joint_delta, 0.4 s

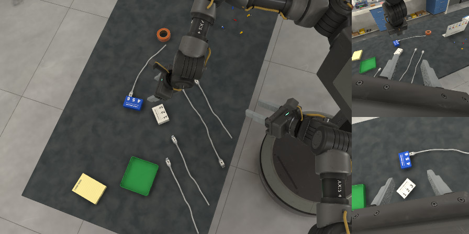R joints 110 35 -121 95 -76 -21 10, 640 -394 156, 44 -38 -82, -66 -75 0, 74. L joints 97 9 -79 135 -61 -44 -57, 402 -124 298, 42 -80 -42, -90 -30 -33, 50. Torso joints 689. Camera 715 186 1343, -8 -35 -93, -90 42 -8

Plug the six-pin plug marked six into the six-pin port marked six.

done
